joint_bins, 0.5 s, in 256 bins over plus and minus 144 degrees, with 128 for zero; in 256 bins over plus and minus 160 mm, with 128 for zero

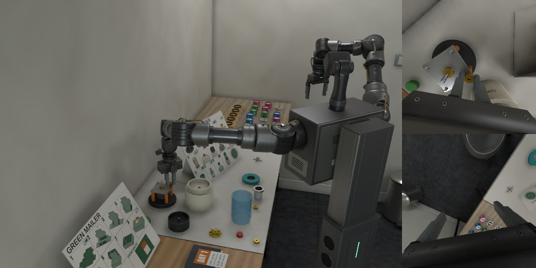R joints 140 33 -131 97 -76 39 144, 517 -326 382, 0 0 -100, 0 100 0, 110. L joints 100 65 -118 84 -72 6 -68, 475 566 91, 0 0 -100, 5 -100 0, 22. Torso joints 746. Base. Camera -1043 1169 1092, 81 -41 -42, -45 -89 0

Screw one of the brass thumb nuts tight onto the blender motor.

128 128 128 128 128 128 128 255 128 127 126 127 130 129 104 1 128 128 128 128
